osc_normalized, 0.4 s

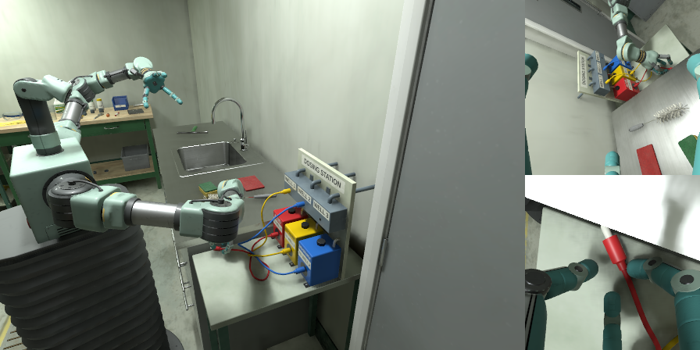R 435 -206 887, -19 13 -97, 87 -45 -23, 33, tips 0 -24 147, 21 12 147, -21 12 146. L 445 197 1391, 2 -93 -38, -89 16 -43, 142, tips 0 82 147, 71 -41 147, -71 -41 147. Base. Camera 51 -1006 1580, 54 73 -42, 80 -60 -2

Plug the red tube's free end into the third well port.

[0.016, 0.027, -0.111, 0.000, 0.002, -0.031, 0.54, 0.000, 0.000, 0.000, 0.000, 0.000, 0.000, 0.000, 0.000, 0.000, 0.000, 0.000, 0.000, 0.000, 0.000, 0.000, -1.00, 0.000, 0.000, 0.000, 0.000, 0.000, 0.000, 0.000, 0.000, 0.000, 0.000, 0.000, 0.000]
